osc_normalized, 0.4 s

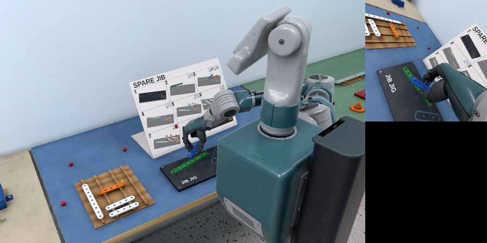R 449 -131 886, -1 0 -100, 92 39 -1, 14, tips 16 32 125, 24 61 126, 6 61 125, -10 41 59, -21 41 54. Base. Camera -286 535 1615, 65 -54 -53, -65 -76 -2

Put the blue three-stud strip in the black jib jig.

[-0.083, -0.490, -0.061, 0.002, -0.004, 0.245, 0.99, 0.000, 0.000, 0.000, 0.000, 0.000, 0.000, 0.000, 0.000, 0.000, 0.000, 0.000, 0.000, 0.000, 0.000, 0.000, 0.000, 0.000, 0.000]
